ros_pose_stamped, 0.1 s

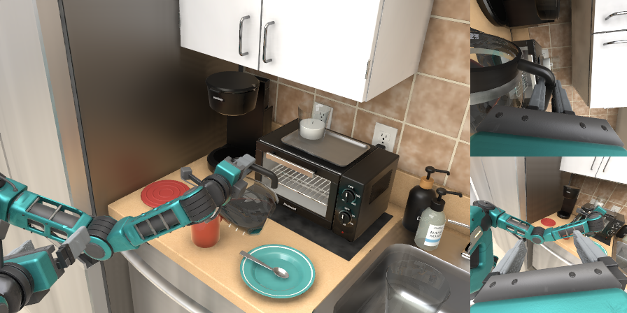R 327 -106 319, 17 95 -25, 94 -8 33, 94. L 681 235 268, 56 83 -3, 25 -13 96, 18. Camera 583 -716 838, 6 86 -50, 100 -6 3
right_pose: {position: {x: 0.3270, y: -0.1057, z: 0.3189}, orientation: {x: -0.506, y: -0.607, z: -0.531, w: 0.307}}
right_gripper: {position: 0.0940}
left_pose: {position: {x: 0.6807, y: 0.2354, z: 0.2677}, orientation: {x: 0.303, y: 0.652, z: 0.687, w: 0.107}}
left_gripper: {position: 0.0179}

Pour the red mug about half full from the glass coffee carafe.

right_pose: {position: {x: 0.3262, y: -0.1060, z: 0.3192}, orientation: {x: -0.506, y: -0.607, z: -0.531, w: 0.306}}
left_pose: {position: {x: 0.6788, y: 0.2347, z: 0.2716}, orientation: {x: 0.302, y: 0.650, z: 0.689, w: 0.108}}
left_gripper: {position: 0.0000}
